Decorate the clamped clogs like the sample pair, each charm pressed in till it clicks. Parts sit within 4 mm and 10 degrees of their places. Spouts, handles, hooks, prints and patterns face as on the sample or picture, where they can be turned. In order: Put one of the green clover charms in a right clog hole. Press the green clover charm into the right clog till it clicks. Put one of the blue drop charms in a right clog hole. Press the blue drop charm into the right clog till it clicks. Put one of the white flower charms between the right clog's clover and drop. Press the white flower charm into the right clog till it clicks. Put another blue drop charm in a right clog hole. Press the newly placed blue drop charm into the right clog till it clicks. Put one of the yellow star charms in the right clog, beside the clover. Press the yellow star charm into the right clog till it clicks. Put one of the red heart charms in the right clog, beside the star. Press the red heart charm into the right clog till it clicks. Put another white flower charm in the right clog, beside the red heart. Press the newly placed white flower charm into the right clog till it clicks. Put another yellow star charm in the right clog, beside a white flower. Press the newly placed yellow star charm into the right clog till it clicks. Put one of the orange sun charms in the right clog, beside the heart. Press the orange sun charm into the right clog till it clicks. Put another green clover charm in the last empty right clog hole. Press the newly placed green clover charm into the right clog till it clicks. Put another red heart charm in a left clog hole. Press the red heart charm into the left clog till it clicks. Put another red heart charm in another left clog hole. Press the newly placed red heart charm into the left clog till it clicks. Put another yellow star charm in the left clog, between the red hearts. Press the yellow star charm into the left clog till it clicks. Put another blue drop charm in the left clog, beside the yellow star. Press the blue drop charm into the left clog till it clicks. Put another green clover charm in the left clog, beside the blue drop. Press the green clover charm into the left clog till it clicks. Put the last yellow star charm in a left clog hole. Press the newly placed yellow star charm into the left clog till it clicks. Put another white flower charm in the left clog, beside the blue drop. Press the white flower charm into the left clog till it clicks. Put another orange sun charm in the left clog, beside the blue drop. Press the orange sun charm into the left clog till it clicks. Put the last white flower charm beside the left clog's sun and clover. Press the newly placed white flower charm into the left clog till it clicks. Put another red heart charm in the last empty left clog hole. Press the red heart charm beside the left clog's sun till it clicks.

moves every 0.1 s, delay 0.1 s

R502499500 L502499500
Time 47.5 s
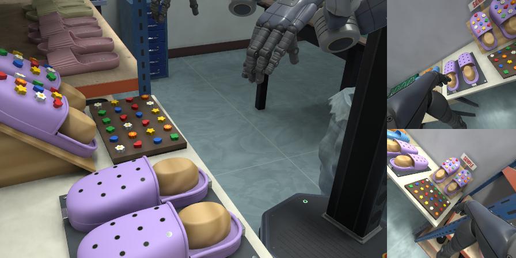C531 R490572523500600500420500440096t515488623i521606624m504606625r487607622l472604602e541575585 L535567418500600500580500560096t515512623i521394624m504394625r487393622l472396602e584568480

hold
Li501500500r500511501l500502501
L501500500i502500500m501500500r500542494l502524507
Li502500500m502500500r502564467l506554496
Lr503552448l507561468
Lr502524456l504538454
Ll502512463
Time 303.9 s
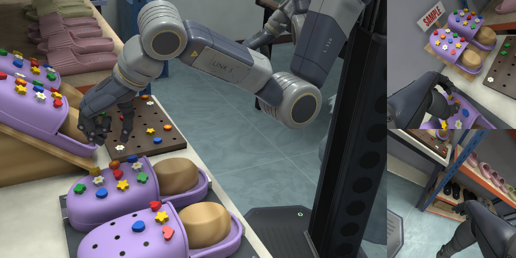C531 R550628561500600500400500491096t515488623i521606624m504606625r487607622l472604602e573574492 L462598407506600507600495493026t515474624i524432626m506432625r490460566l479461559e546586421

L490503542498482500500
L490504542498482500500
L489505542498482500500
L490506542499482500500
L490506541499482501500e488496511
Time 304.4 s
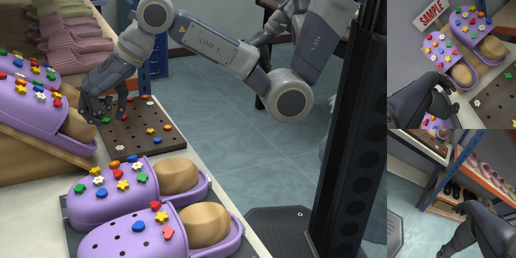C531 R550628561500600500400500491096t515488623i521606624m504606625r487607622l472604602e573574492 L455600430504600504596495527026t515474624i524432626m506432625r490460566l479461559e545587430

L490507541498482501500
L490508541498482500500
L490509541499482500500
L490510541499482501500
L490512540499482501500
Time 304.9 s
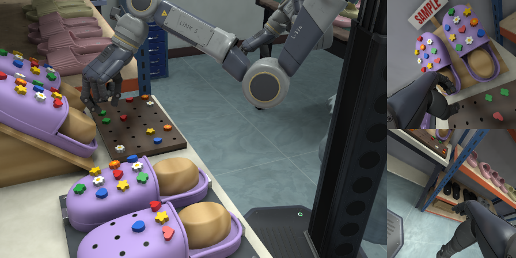C531 R549628561500600500400500491096t515488623i521606624m504606625r487607622l472604602e573574492 L449605453503600502581497558026t515474624i524432626m506432625r490460566l479461559e537583439

L491516536499482501500
L494522525499482501500
L498526514499482501500
L500521505500487501500
L501513501500492501500
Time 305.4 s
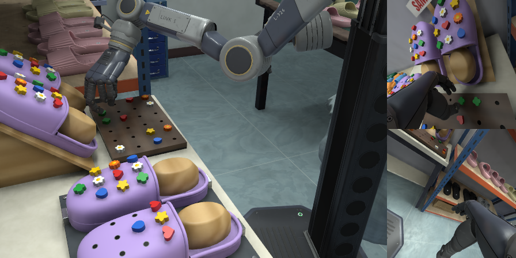C531 R549628561500600500400500491096t515488623i521606624m504606625r487607622l472604602e573574492 L445615469501600500557500582026t515474624i524432626m506432625r490460566l479461559e528576451

L501506500500496501500
hold
hold
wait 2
L501500498
hold
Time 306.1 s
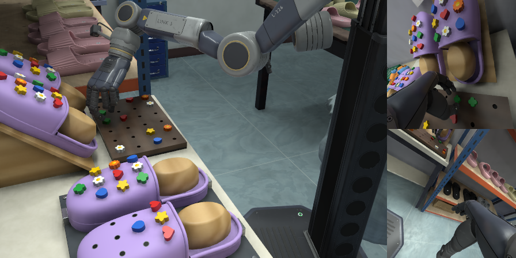C531 R549628561500600500400500491096t515488623i521606624m504606625r487607622l472604602e573574492 L445619469500600500551500586026t515474624i524432626m506432625r490460566l479461559e527575453

hold
hold
L501506500
L501512500t500497500i500505500m500504500
L501510499t500496500i500506500m500505500
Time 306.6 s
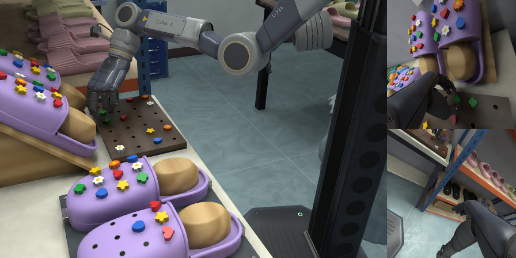C531 R549628561500600500400500491096t515488623i521606624m504606625r487607622l472604602e573574492 L445620469500600500551500586026t515474624i524432626m506432625r490460566l479461559e527575453

L501506500t500496500i500506500m500505500
Lt500496500i500506500m500505500
Lt500496500i500506500m500505500
L501500499t500496500i500506500m500505500
Lt500499499i499503499m500501499
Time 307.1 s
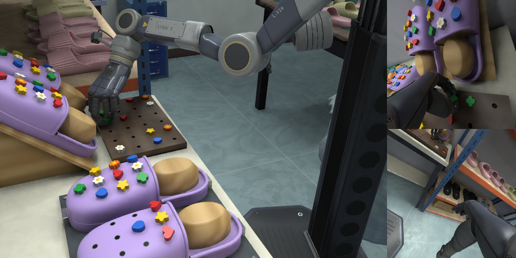C531 R550628561500600500400500491096t515488623i521606624m504606625r487607622l472604602e573574492 L445623469499600500551501586015t515469625i524439626m506439626r490460566l479461559e528575453

Lt500494498i499504498m500502498r500500499l500500499
Lt501489497i499505498m500504498r500500497l500500497
Li499506498
L501499500r500500497
L501497500m500505498r500500497l501499498
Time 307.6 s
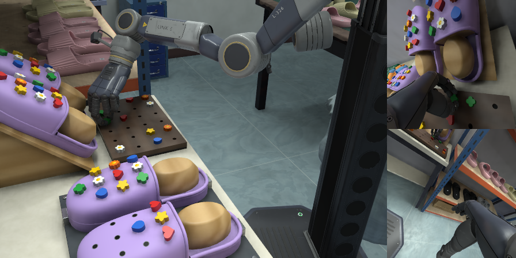C531 R549628561500600500400500491096t515488623i521606624m504606625r487607622l472604602e573574492 L445623469500600500551501586013t515468624i524441626m506440625r490460563l479461557e527575453

L501491500l501499498
L501485500t501490497r500500497l501499498
L501475499500500499500r500500497l500500498
L502466494499501498500
L506466478499502497500r500499497l500500498
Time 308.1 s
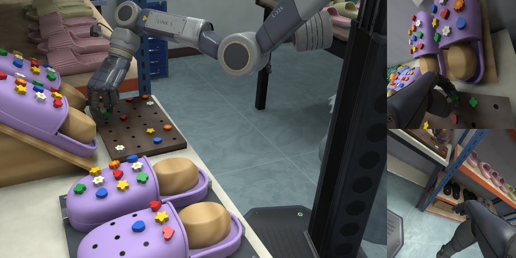C531 R549628561500600500400500491096t515488623i521606624m504606625r487607622l472604602e573574492 L445617469500600500551500586012t515468624i524441626m507440625r491460559l479460554e527575453

L512472462498502497500
L514478452498501497500
L515483449499501497500r499499499l500499499
L516487448499501497500
L516489449498502498500e512509476
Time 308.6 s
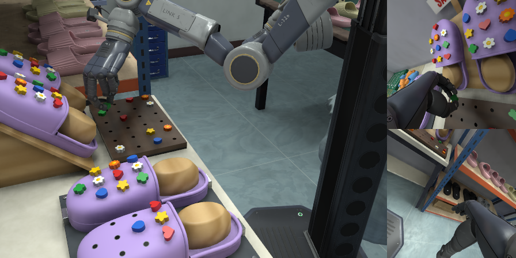C531 R549628561500600500400500491096t515488623i521606624m504606625r487607622l472604602e573574492 L451603449506600497553499585012t515468624i524441626m507440625r490459557l479459552e530579443

L515490449498502498500r500498499l500499499
L515491448498501497500
L516492448498501497500
L516493448498501497500
L515494448498501497500
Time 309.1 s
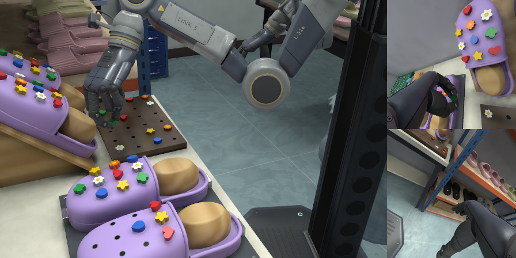C531 R549628561500600500400500491096t515488623i521606624m504606625r487607622l472604602e573574492 L459597420510599494556499583012t515468624i524441626m507440625r490457556l478458551e537583432

L516496448499502498500
L516497448499502498500
L516498448498501497500
L516500448498501497500
L516503450498501498500
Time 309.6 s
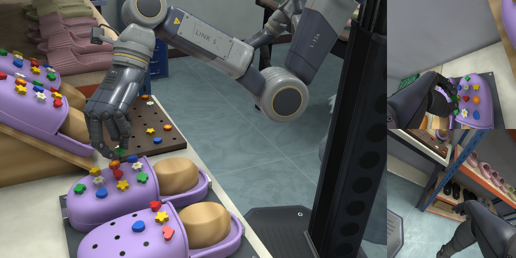C531 R550628561500600500400500491096t515488623i521606624m504606625r487607622l472604602e573574492 L467596390515598492558498581012t515468624i524441626m507440625r490457555l478458551e542585424

L514510458498502498500
L512517468499502498500
L509517483499501498500
L505513495
L502507501
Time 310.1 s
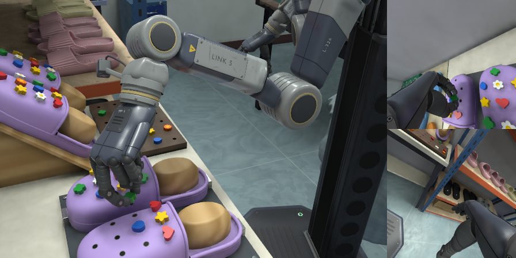C531 R550628561500600500400500491096t515488623i521606624m504606625r487607622l472604602e573574492 L474602370520597489560497580012t515468624i524441626m507440625r490457555l478458551e546586420

hold
hold
hold
hold
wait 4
L501502501t501492498
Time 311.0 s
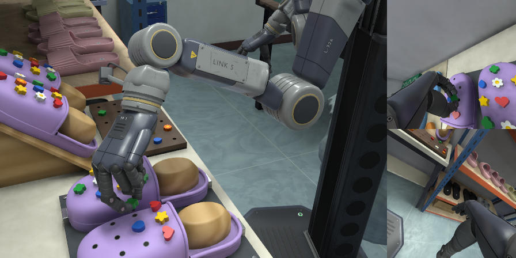C531 R549628561500600500400500491096t515488623i521606624m504606625r487607622l472604602e573574492 L475604370520597489560497580012t515468624i524441626m507440625r490457555l478458551e547586420

L501505501499499500500t501493498i499505498m499504498
L502506500r500501501l500501501
L502505500t501494499i499504499m500503499
L502504500t501496499i499502500m500502500r500501502l501501502
L502503500t500497500m500501500
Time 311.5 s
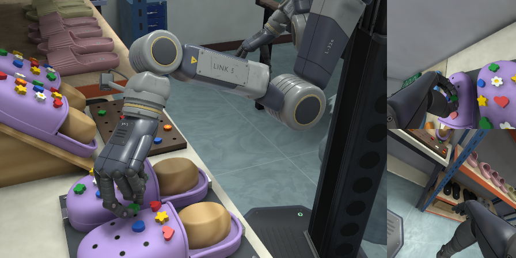C531 R549628561500600500400500491096t515488623i521606624m504606625r487607622l472604602e573574492 L475607370520597488560498580013t516469624i524441626m506440625r490458556l478459551e548587421

L502503501t500499499i500501499r500499500l500499500
L501502501t500500499i500500499m500500499r500499499l499500499
Lt500502499i500498499m500498499
L501498501t500503500i500497500m500496500r500500499l500500499
Lt500504500i500496500m500495500
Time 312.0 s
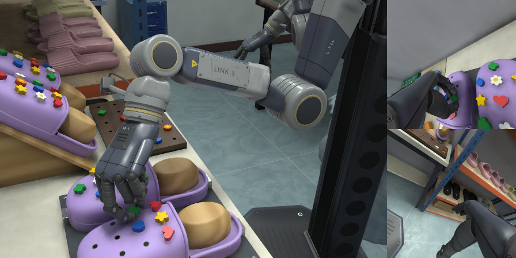C531 R549628561500600500400500491096t515488623i521606624m504606625r487607622l472604602e573574492 L475608369520597488559498580016t516471624i524440625m506439625r490457557l477459552e549587421

Li500494500m500495500r500501502l501500502
Lt499501500m500497500r500502506l500500504
Lr500501505l501502506
L500498500l500501503
L498492500499500501500r500500502l500500502
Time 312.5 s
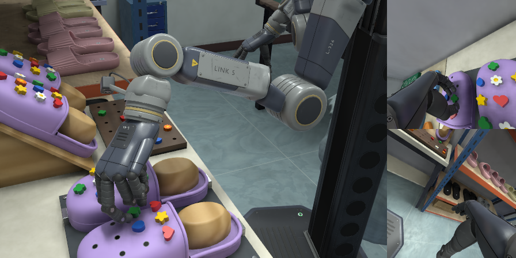C531 R549628561500600500400500491096t515488623i521606624m504606625r487607622l472604602e573574492 L475608369520597488559498580025t515473624i524433625m506434625r490459561l478460556e549587421

L496487500497501502500t500503500i500497500m500497500l500500502e499499495
L493489495496501503500r500500502
L492495488496501503500r500500502
L495503490497501502500
L501511496r500500502l501500501
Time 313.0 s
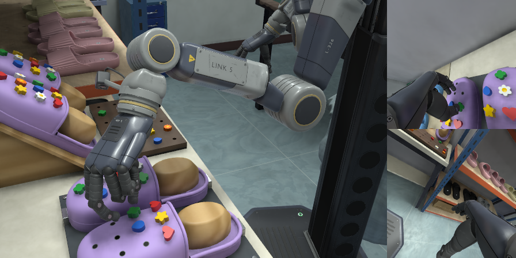C531 R549628561500600500400500491096t515488623i521606624m504606625r487607622l472604602e573574492 L471605365516597482561505579031t515476624i524430625m506431625r490459564l478460558e548586419

L505519499r500501501
L507524498r500501501l501501501
L507525498
L507524497t501503502
L506523495t502506503
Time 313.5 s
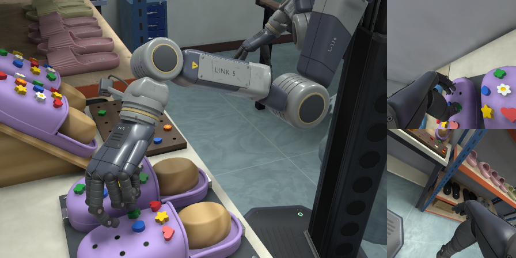C531 R550629562499600500400499491096t515488623i521606624m504606625r487607622l472604602e573574492 L472607366514597481561507579026t514471622i524430625m506431625r490460566l479461559e549587420

Lt502507504
L505520495t503508504
L502503498t502508504
L499486502t501503502i500504500m500503500
L496476511501503501500t499500500i499503500
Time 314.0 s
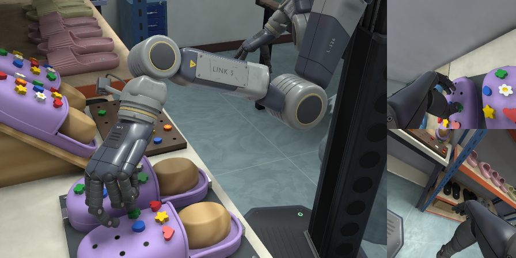C531 R549628561500600500400500491096t515488623i521606624m504606625r487607622l472604602e573574492 L471605366516597483560504580031t516477626i524431625m506431625r490460566l479461560e547586419

L498475524502506502500t500489497i499505499m500506499r500500498l500500498
L502484539502506502500t500497499i500501500m500501500r500500501l500500501
L503494549503506501500l500500501
L503501552503506501500l500500501
L502503552503506501500
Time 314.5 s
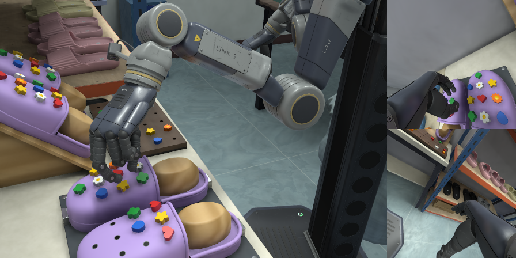C531 R550628561500600500400500491096t515488623i521606624m504606625r487607622l472604602e573574492 L471598384512598486568502573022t515471624i524434625m506434625r490460566l479461560e548587422

L503504552504506501500
L503505552504506501500
L503506552503507502500
L504506552503507502500
L504507551503506501500
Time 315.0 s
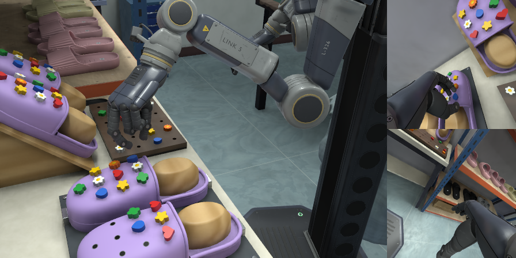C531 R550628561500600500400500491096t515488623i521606624m504606625r487607622l472604602e573574492 L472601413507599490577501564023t515472624i524434625m506434625r490460567l479461560e554591430

L503509551503506501500
L502510551504506502500
L503511550504506502500
L503513550503507502500
L503515548503507502500
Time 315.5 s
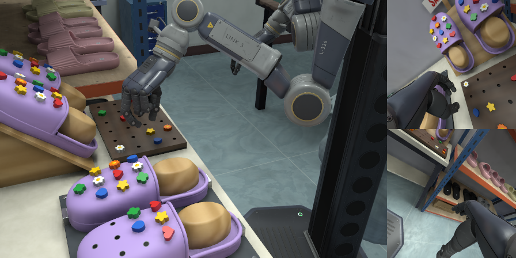C531 R549628561500600500400500491096t515488623i521606624m504606625r487607622l472604602e573574492 L473607441503600495584500555023t515472624i524434625m506434625r490460567l479461560e559592434

L503520539503506502500
L502524528503506502500
L502521515502505501500
L502515504501503501500
L501507500501501501500
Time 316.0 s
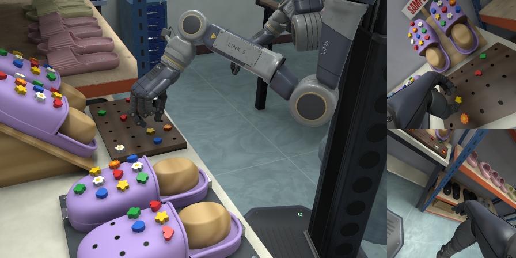C531 R549628561500600500400500491096t515488623i521606624m504606625r487607622l472604602e573574492 L474618457501600499589500545023t515472624i524434625m506434625r490460567l479461560e563593436

hold
hold
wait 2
L501500499
hold
hold
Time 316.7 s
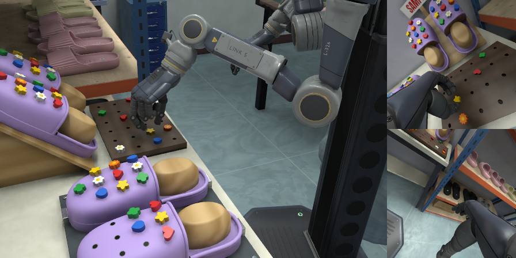C531 R549628561500600500400500491096t515488623i521606624m504606625r487607622l472604602e573574492 L474619457500600500589500545023t515472624i524434625m506434625r490460567l479461560e565594436

hold
L500506500
L500512500t500495500i500504500m500504500
L501511500
L501506500t500495500i500505500m500505500
L501502500i500505500m500505500
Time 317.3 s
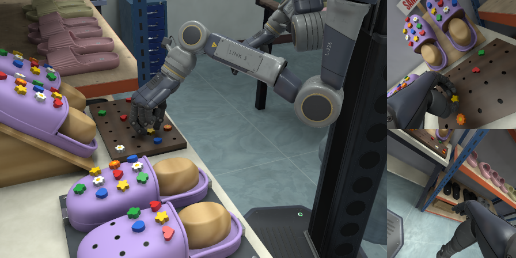C531 R549628561500600500400500491096t515488623i521606624m504606625r487607622l472604602e573574492 L474623457500600500589500545017t515469625i524437625m506437625r490460567l479461560e566594436

Lt500501500i500505500m500505500
Li500505500m501500500
Lt500496499i499501500m500501499r500500499
Lt500490498i499501499m500502499r500500498l500500498
Lt500488497i499501499m500504499r500500497l501500497
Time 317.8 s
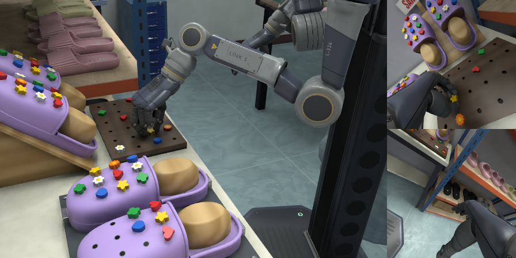C531 R549628561500600500400500491096t515488623i521606624m504606625r487607622l472604602e573574492 L474623456500600500589500545013t515469625i524442626m506440625r490460566l479461560e566594436

Lt500491498m500503499r500500497
Lt501493498r500500497l501500497
Li500503499r500500497
L501498500r500500497l500500498
L501494500t500493498r499500497l500500498
